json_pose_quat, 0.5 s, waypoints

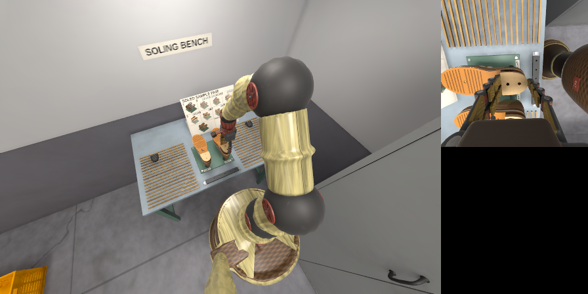R 461 -73 185, 0 0 -100, -100 1 0, 60. Base. Camera 39 162 957, 48 -22 -85, -41 -91 0
{"arm": {"position": [0.461, -0.073, 0.185], "rotation": [0.001, 0.705, -0.710, -0.001], "gripper": 0.060}, "base": [0.000, 0.000, 0.000]}

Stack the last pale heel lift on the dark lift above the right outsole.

{"arm": {"position": [0.463, -0.072, 0.170], "gripper": 0.055}}
